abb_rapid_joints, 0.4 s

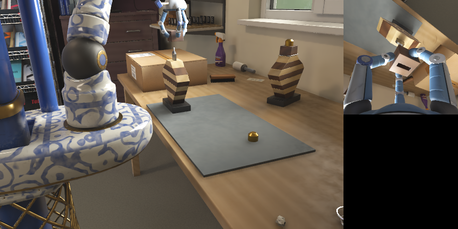R joints -52 27 -14 74 6 80 -51, 433 344 310, -1 -1 -100, 1 100 -1, 43, tips 0 -23 143, 30 11 145, -30 12 145. Torso joints 492. Base. Camera 28 -791 431, 29 89 -36, 94 -33 -4
MoveAbsJ [-52.0,27.4,-14.2,73.7,6.4,80.1,-51.0], vmax, fine, tool0;
g_MoveTo 42.6;
Set_thumb [0.0,-23.4,143.4];
Set_index [29.7,11.1,145.1];
Set_middle [-30.5,12.1,145.3];
Set_torso [491.9];
Set_base [0.0,0.0,0.0];

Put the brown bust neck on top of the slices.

MoveAbsJ [-52.0,23.0,-14.2,82.1,6.6,74.7,-51.5], vmax, fine, tool0;
g_MoveTo 27.6;
Set_thumb [0.0,-20.5,142.5];
Set_index [8.7,7.1,138.1];
Set_middle [-9.6,7.8,138.3];
Set_base [0.0,-0.1,0.0];
